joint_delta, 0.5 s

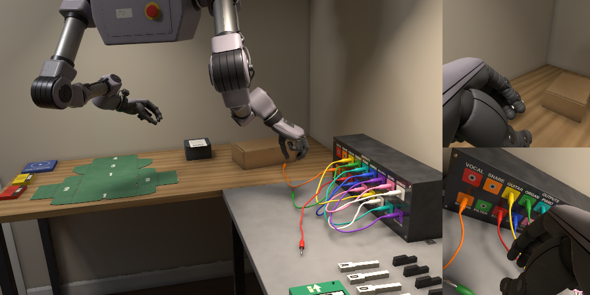R joints -55 12 118 -34 -67 112, 108 -419 167, 9 -1 -100, 7 -100 2, 23, tips 15 28 124, 22 65 125, 5 65 125, -11 40 66, -27 37 59. L joints -43 5 135 52 -46 -11, 258 131 253, 11 -66 -75, -97 8 -21, 22, tips 15 -28 124, 22 -65 125, 5 -66 125, -11 -40 66, -27 -38 59. Torso joints 685. Base. Camera -1179 -528 596, 92 26 -29, 25 -97 -6

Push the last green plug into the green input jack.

R546477392471561526500t500500500i500500500m500500500r500500500l500500500 L500500500500500500501t500500501i500500500m500499499r500500500l500500500 B500500500
